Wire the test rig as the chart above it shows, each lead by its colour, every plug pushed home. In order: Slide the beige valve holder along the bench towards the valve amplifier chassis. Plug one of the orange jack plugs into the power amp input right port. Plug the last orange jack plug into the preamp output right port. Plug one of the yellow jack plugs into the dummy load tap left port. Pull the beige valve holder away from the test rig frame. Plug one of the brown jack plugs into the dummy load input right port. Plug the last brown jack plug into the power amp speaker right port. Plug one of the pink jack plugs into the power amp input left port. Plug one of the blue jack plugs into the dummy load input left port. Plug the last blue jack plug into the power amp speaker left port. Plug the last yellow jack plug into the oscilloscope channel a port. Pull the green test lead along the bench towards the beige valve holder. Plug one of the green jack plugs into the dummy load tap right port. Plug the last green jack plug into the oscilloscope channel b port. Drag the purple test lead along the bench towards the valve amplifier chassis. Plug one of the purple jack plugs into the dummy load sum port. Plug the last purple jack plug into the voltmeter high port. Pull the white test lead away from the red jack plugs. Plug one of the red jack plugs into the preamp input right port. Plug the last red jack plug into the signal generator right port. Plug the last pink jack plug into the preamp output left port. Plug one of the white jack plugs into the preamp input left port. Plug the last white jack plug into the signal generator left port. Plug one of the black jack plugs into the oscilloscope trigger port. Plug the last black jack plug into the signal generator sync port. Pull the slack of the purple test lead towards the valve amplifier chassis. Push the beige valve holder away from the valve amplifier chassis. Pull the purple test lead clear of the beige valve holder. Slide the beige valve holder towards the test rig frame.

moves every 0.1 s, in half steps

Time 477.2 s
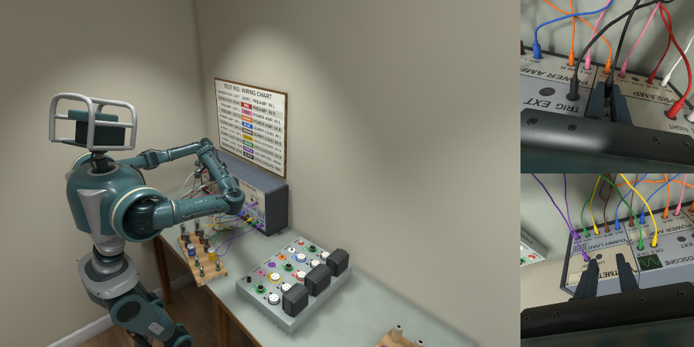C527 R457678575533590529435500576027e473652496 L428707643506600506436499576011e357659606

L511500507
L509500505
hold
hold
hold
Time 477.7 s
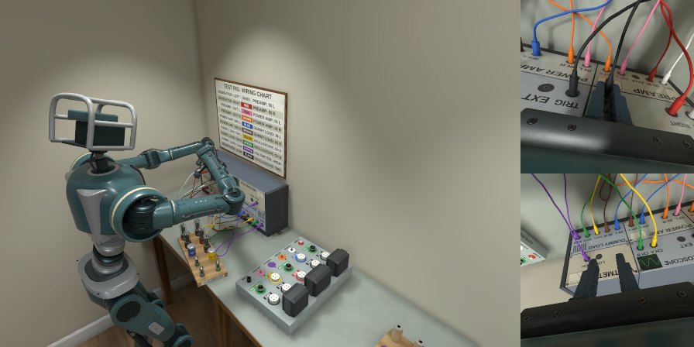C527 R457678575533590529435500576027e473652496 L429707644505600506436499576011e360658605

L504500502502502500510
L504500502502502500506
hold
L500500500
hold
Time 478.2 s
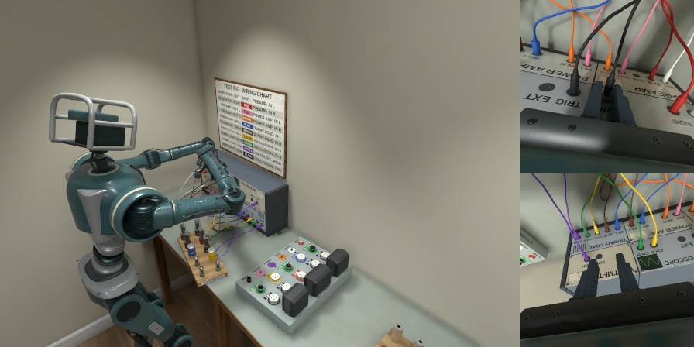C527 R457678575533590529435500576027e473652496 L430707644506600507436498577017e360658605

L498502498
L496502496
L493502495
L493502495
hold
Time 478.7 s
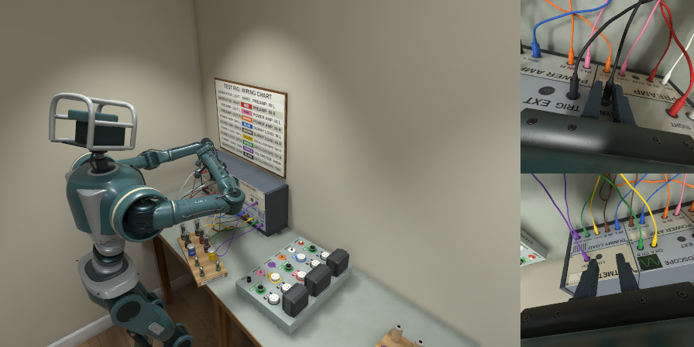C527 R457678575533590529435500576027e473652496 L429707643506600507436498577017e358659606

hold
L500500500500500498483
hold
hold
hold
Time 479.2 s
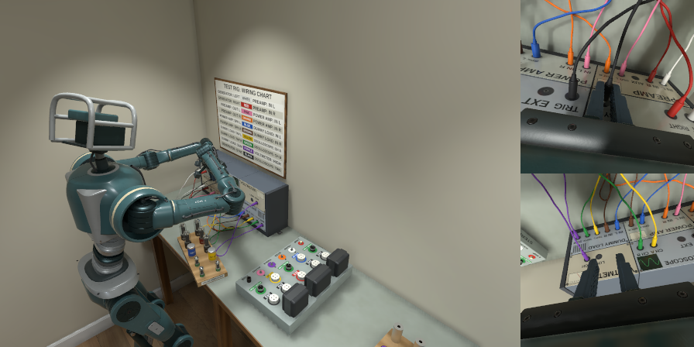C527 R457678575533590529435500576027e473652496 L428707643507600507436499577011e357660606

hold
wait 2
L506500503
L511500507
L517500512500500500500
L524502516
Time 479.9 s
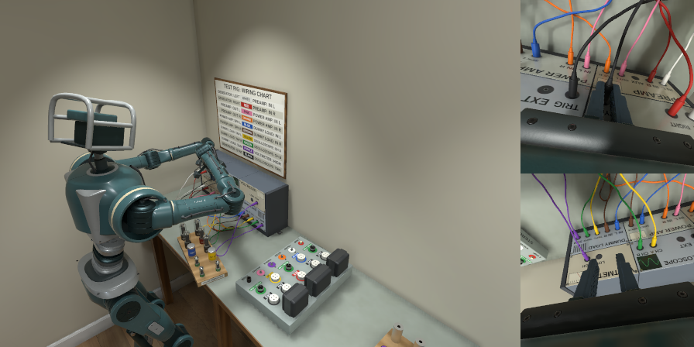C527 R456678574534590529435500576027e473652496 L429707643504600505436499577011e360658605

L524502516
L519502514
L517502512
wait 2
L519502514
L524502516
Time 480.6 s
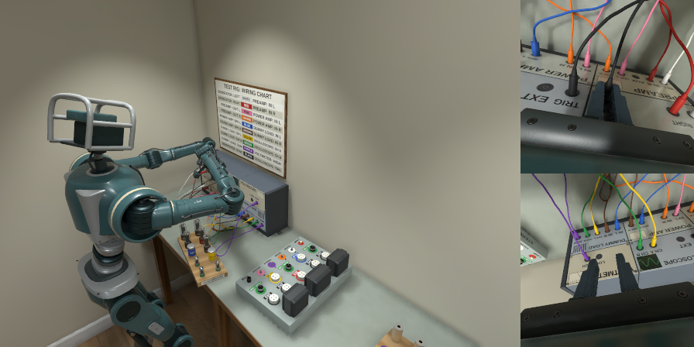C527 R456677574534590529435500576027e473652496 L430707644504600505436499577011e363657604

hold
L524502516
hold
hold
L511502507
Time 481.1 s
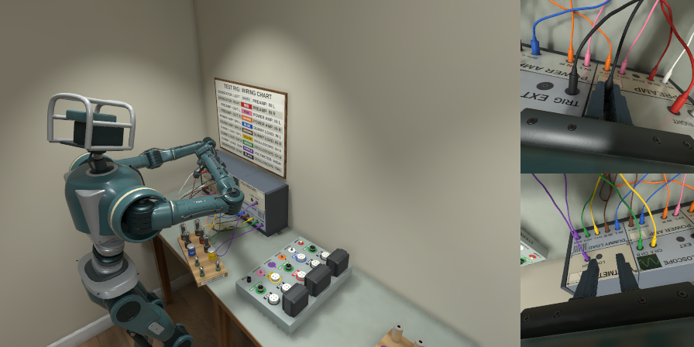C527 R456677574534590529435500576027e473652496 L430707644504600505436499577011e364657603

L502502498
L500500496
L502500496502502498514
hold
L500500500
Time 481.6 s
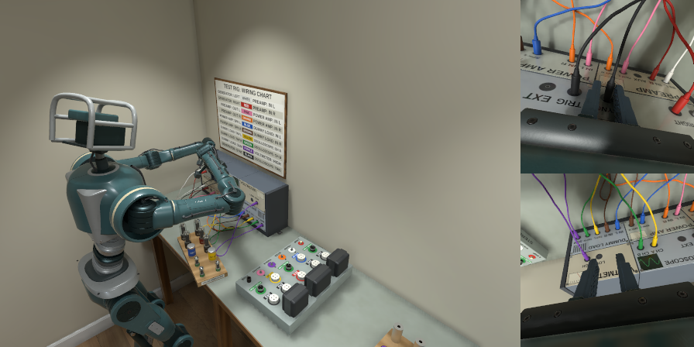C527 R457678575533590529435500576027e473652496 L431707643506600506436499577024e361659605

hold
hold
L498494498
L496484496
L491472495498498502500
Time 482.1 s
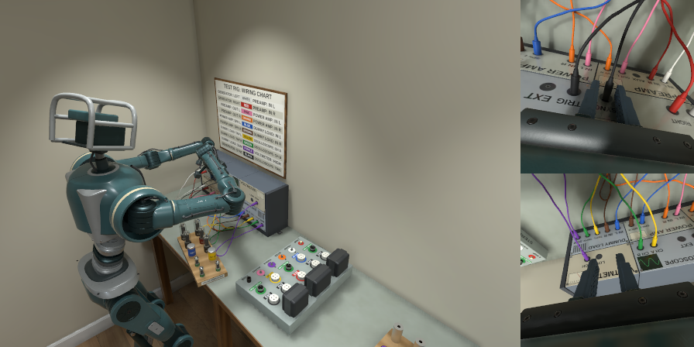C527 R457678575533590529435500576027e473652496 L430705643506600507436499577025e359658606

L487460491
L483450486498500502500
L476444482e473480517
L474442478498500502500
L472442477
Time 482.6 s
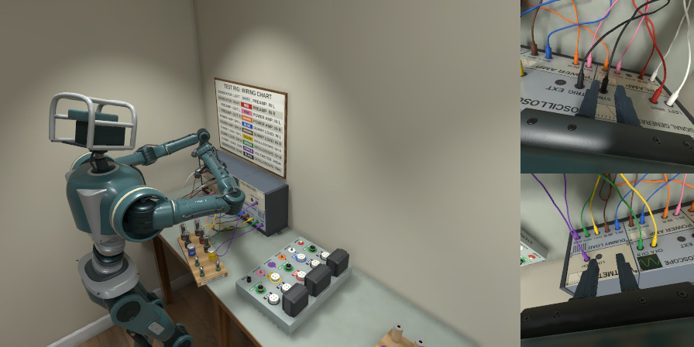C527 R457678575533590529435500576027e473652496 L424692639504600505436498577025e354654609

L478456482
L485470489
L493486495
hold
hold
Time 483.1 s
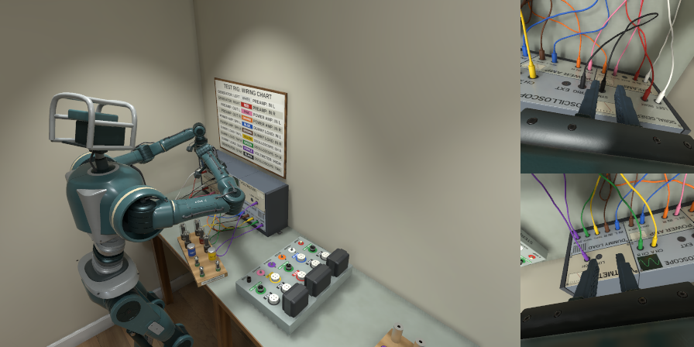C527 R457678575533590529435500576027e473652496 L421685636504600505436499576025e350652610

R502510496500494500497 L494500505502506498500
R503520490500488502493 L485500509505512493500
R504534482498480502500 L474502519507520487500
R506544475496472502494 L466502523509528485500
R508550473496468502500 L462502526510530483500
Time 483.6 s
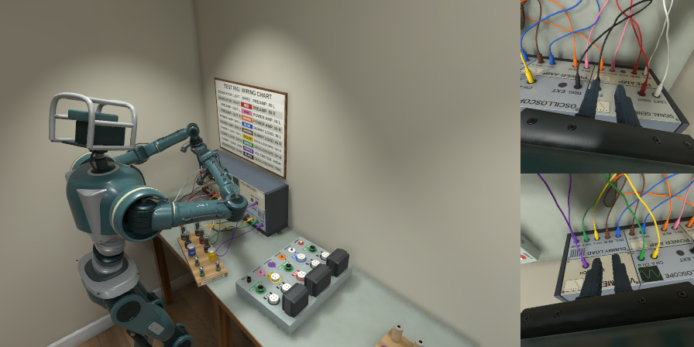C527 R458685571528591532424500565014e476656489 L415685640513599509448499585025e340655613

R508550473498468502495 L464502525510530481500
R507552471498468502500 L462500526508530481500
R507552471496470502500 L462500526506530481500
R507550471496470502500 L464500525506530479500
R508552473496468502491 L464502523506530479500
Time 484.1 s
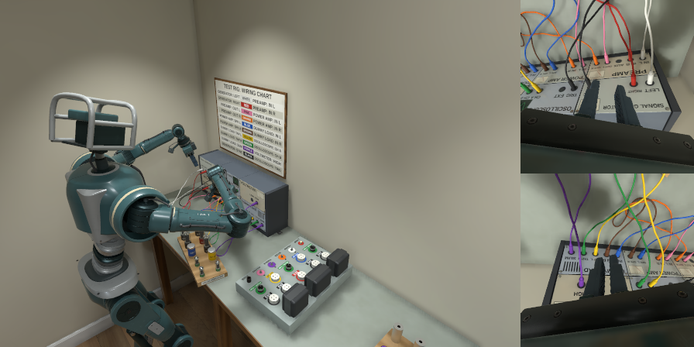C527 R460699563515592536408500540009e479663475 L405685647533594509474500597025e321658613

R508556477496472500500 L468500519503526484500
R507564485498476500500 L475500514501520488500
R508574495500480500500 L487500507501512494500e480496498
R506584503500482500500 L494500503e490494499
R505588508500484500500
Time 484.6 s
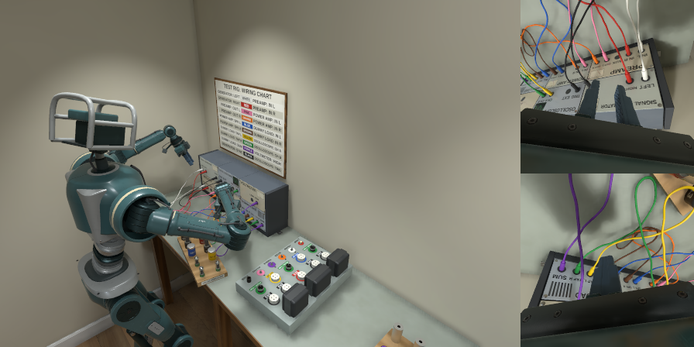C527 R462718561507593537402500518000e478670467 L400685650543590505490500600025e313658612

R503588508500486500500
R503582508500488500500e488524505
R503572508500490500500
R503560506
R498548504500498500500
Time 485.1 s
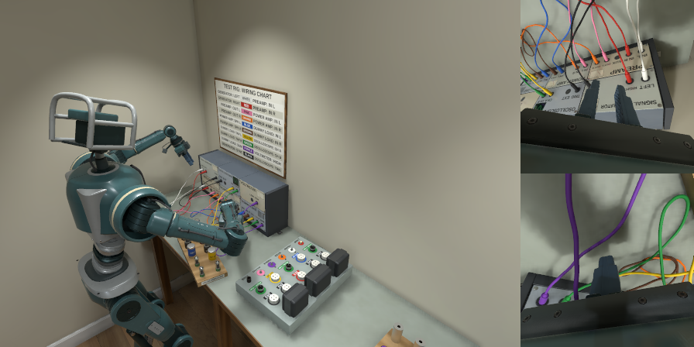C527 R463740563503593537400500508000e474677469 L400686650543590504490500600025e313658612

R499536512
R500526522
R501514532
R502504540
R500502546
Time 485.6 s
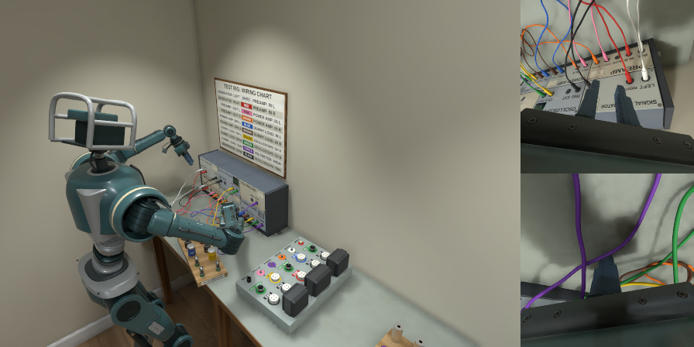C527 R463745569503593537400500507000e471680476 L400685650543590505490500599025e313658612

R498502548
R492504547
R484502544
R476502542
R470502541
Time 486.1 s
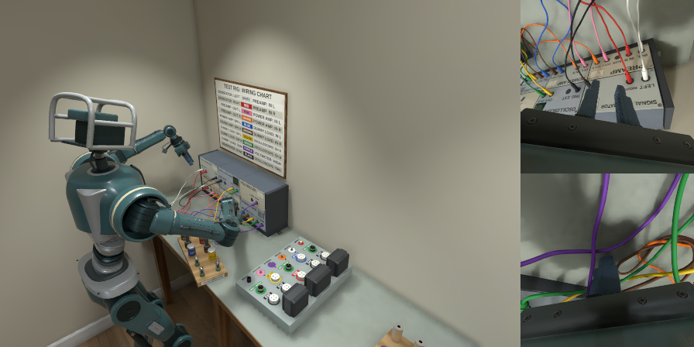C527 R460745581503593537400500508000e466681487 L400685650543590505490500599025e313658612

R466502541
R466502541
R466502541
R465502539e476494540
R464502542 L500502502
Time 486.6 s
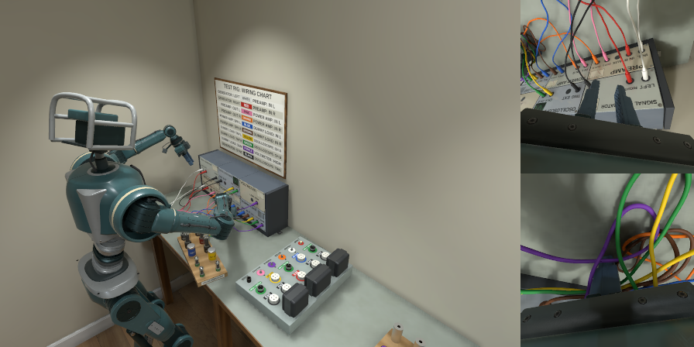C527 R452745591503593537400500508000e460681497 L400685650543590505490500599025e313658612

R462504544
R460502544
R460502544
R460502546
R460502546
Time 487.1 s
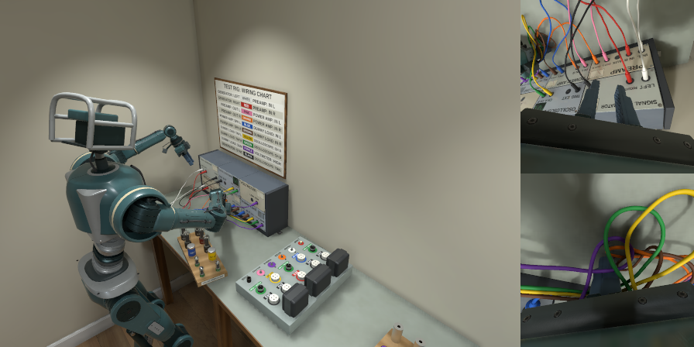C527 R444745601503593537400500508000e450680508 L400685650543590505490500599025e313658612

R460502544
R460502542
R471502533
R480502524
R489502513
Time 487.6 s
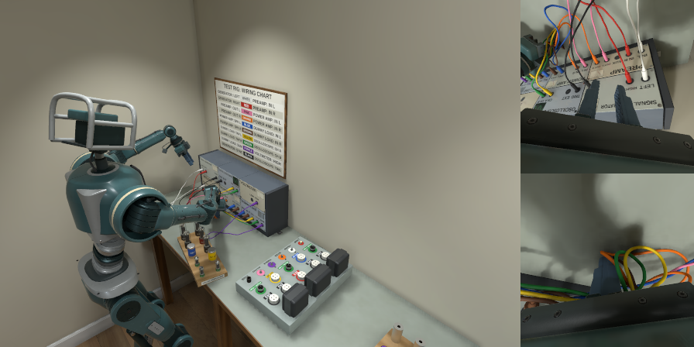C527 R436745610503593537400500508000e440678517 L400686650543590505490500599025e313658612

hold
hold
hold
R498496500
R498490496
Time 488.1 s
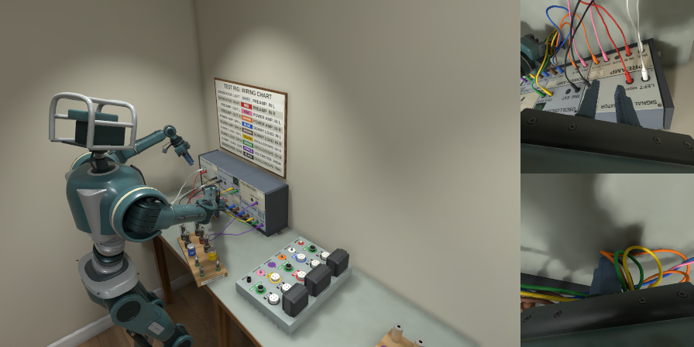C527 R435745611503593537400500508000e440678517 L400686650543590504490500599025e313658612

R501480492
R501472488
R503466484
R504466482
R504464476e540488478
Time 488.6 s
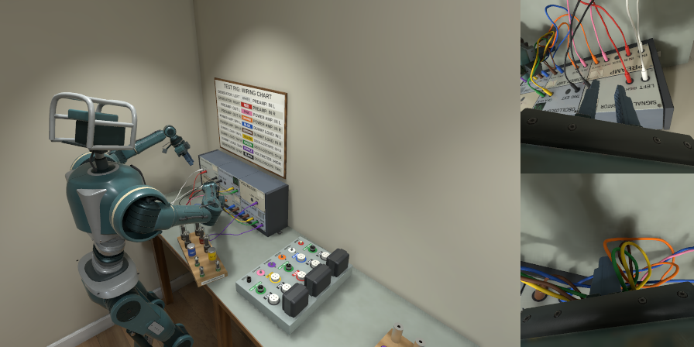C527 R436738607503593538400500507000e447677513 L400686650543590504490500599025e313658612

R501460468
R500456462
R500454460
R502454458500504500500
R506454455500508500500
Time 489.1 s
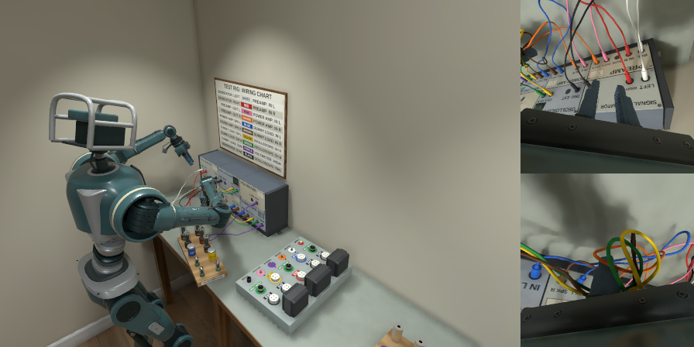C527 R436726597503593538400500508000e458674505 L400686650543590504490500599025e313659612

R512452453500514500500
R515450450498522500500
R517448448498524500500
R515450450500524500500
R512464461500520500500e522484478
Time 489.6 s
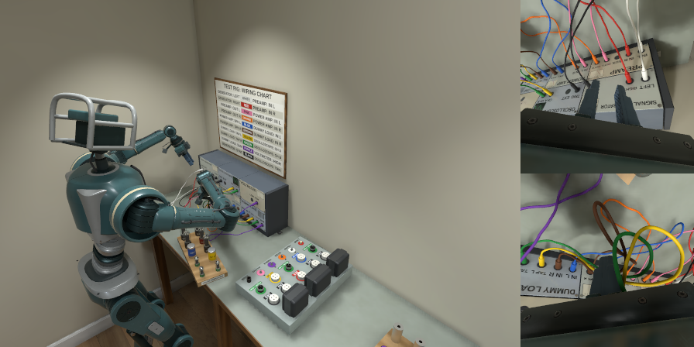C527 R439712583510592537404500527000e467671496 L400686650543590504490500600025e313659612

R510476473498514500500
R505488487
R502496498
R500500500500500500500
hold
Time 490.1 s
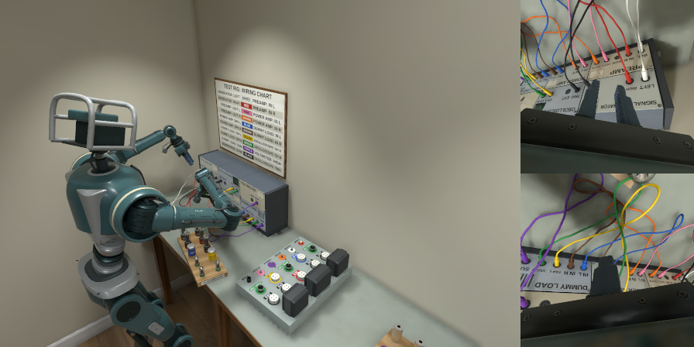C527 R441709579513593535406500533000e469669494 L400686650543590504490500599025e313659612

hold
R500502500
hold
R500500498 L500500498
R501496490 L503504486
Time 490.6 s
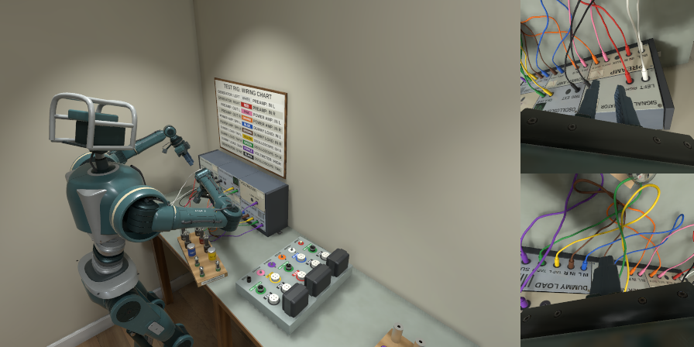C527 R441709579513593535406500533000e469669494 L400686650543590504490500599025e313659612

R504492478498502502510 L503508470500502500500
R508488461496504502508 L505514447500504502500
R511484449494504503512 L507520429498504504500
R514482438494504503500 L510524417498504504500
R514480434494506503508 L512526411500506504500
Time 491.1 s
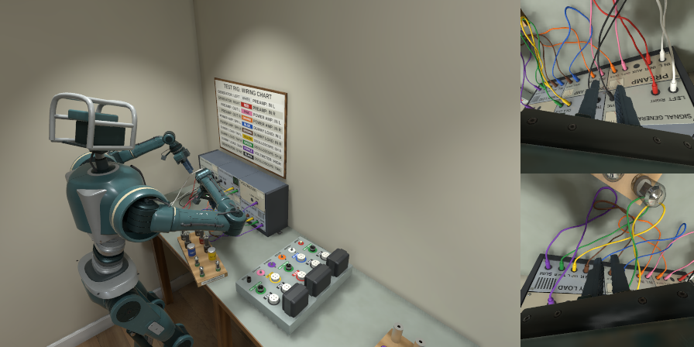C527 R444705566512594531407500536016e473668486 L402691632541591503493500600025e309661611

R514480434492506503500 L512526411500506504500
R514480436492506503505 L510526411498506504500
R512482439492504503500 L510524415498504504500e502510498
R511482443492504503500 L509522421498504504500e508506499
R508486455494504503500 L507516441500504504500
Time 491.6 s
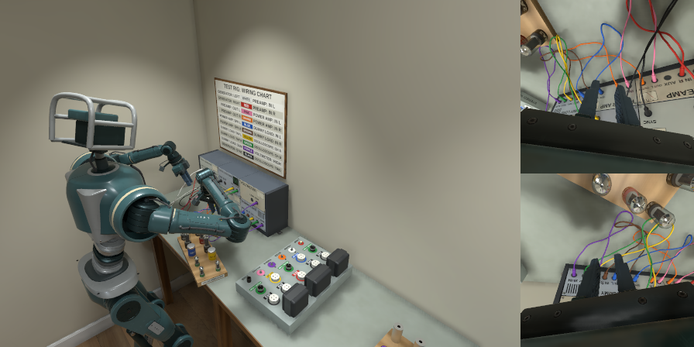C527 R447699549511596525409500541022e478666474 L404697608538593501498500600025e309664610

R505492471 L504512461
R503498488 L502506482
L501502494498502500500
R500500500
hold
